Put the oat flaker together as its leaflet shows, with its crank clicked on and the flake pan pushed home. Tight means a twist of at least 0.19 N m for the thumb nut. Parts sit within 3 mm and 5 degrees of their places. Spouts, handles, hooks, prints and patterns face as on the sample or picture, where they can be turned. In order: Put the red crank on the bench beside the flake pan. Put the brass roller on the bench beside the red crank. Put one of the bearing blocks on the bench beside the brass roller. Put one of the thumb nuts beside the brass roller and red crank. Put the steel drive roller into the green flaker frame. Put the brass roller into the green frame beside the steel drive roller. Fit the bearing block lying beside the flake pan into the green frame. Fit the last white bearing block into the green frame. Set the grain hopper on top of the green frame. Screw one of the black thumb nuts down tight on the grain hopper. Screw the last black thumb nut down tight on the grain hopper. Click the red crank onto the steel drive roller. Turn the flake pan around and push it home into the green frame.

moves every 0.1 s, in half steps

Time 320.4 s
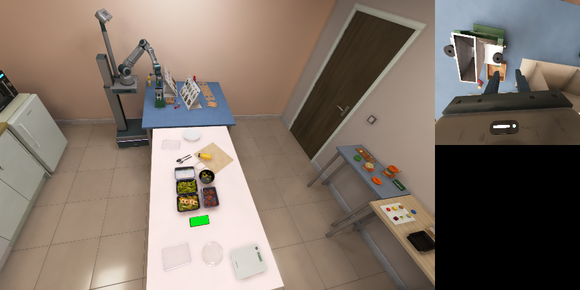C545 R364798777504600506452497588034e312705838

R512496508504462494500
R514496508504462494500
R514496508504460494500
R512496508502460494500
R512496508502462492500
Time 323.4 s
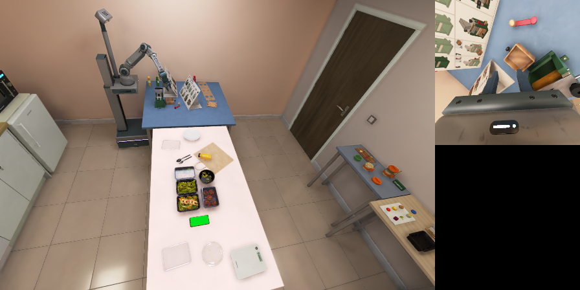C545 R395801766520592533452538421040e328702799

R529512473497464484500
R531512473497464484503
R529510473497464482500
R529510473495464482500
R527512473495466482500
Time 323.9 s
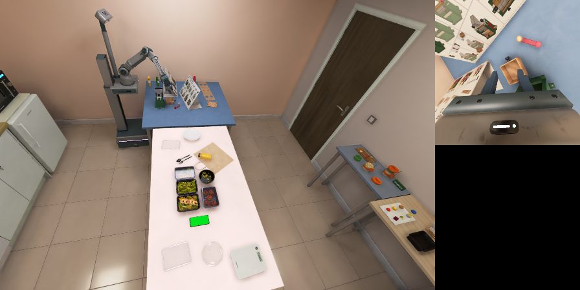C545 R402804760522590537483541410043e334708790

R527514473495466482500
R523516473495466482500
R519516475495464482500e517524469
R515518475495466482500e515524471
R513522478495466480500e513522470
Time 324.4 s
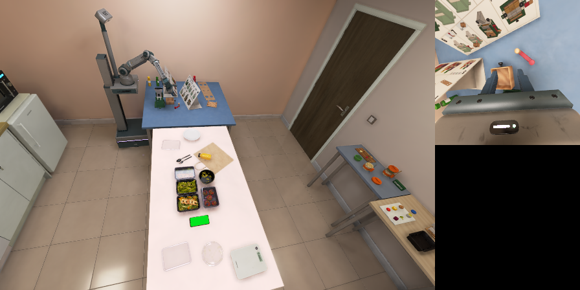C545 R409808753525588541521536409043e338714782

R509524478495466480500e509520468
R507524478495466480500e507520468
R505526478495466480500e507522468
R503528478495466480500
R503526478493468480500
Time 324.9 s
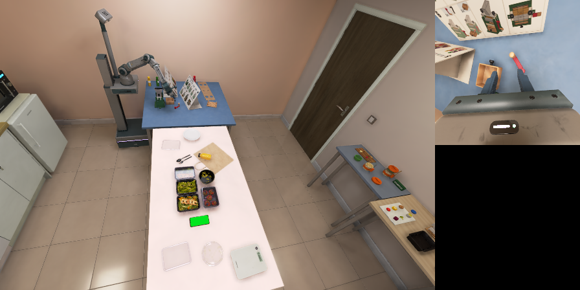C545 R411815747527585545553526419043e340720773

R503526478493468478500
R503526480493468478500
R503528478495468478500
R503532480495468480500
R505538484493468480500
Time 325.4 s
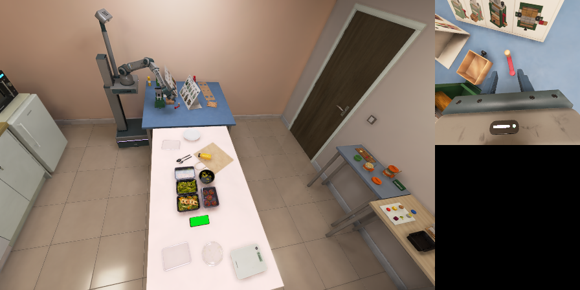C545 R411821742530582548575511435043e341725764

R508552492493476484500
R510560504496484488500e518544487
R508556510
R506542510
R504522506
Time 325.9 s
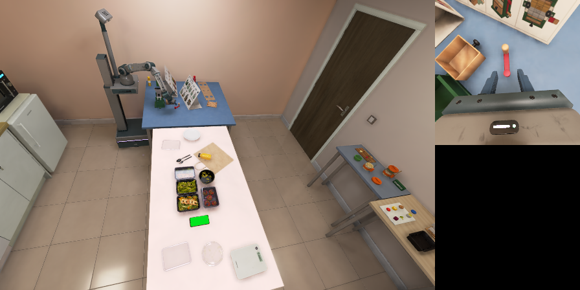C545 R414835741531581550585500447043e344735761

R500508502500500500500
hold
hold
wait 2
R494514496
R490528492500502498500
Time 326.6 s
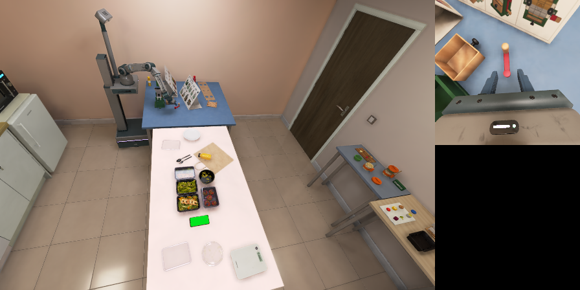C545 R413837742531581550585500447043e345736761

R490540494
R496542500500502500500
R504540512
R511536518
R511530518
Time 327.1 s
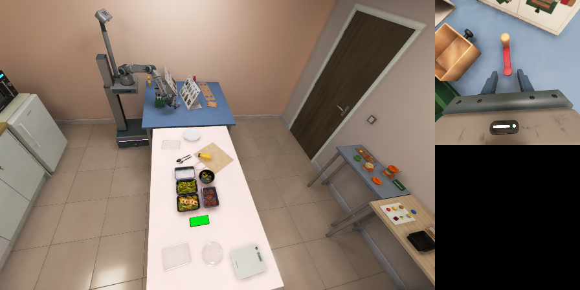C545 R413847743531581550584500446043e346741759

R508524514
R504514510
R502506504
hold
R500500500500500500460
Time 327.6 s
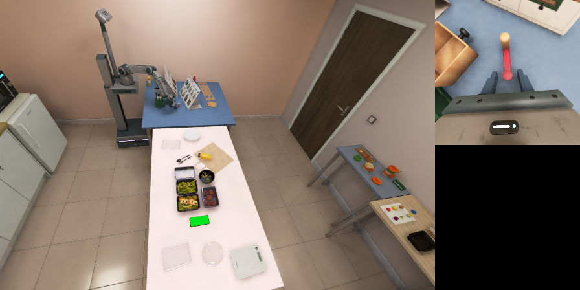C545 R414850745532581550584500446043e347744760

R500500500500500500460
R500500500500500500463
hold
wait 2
R500482500e500490508
R498462500500502500500e496472514
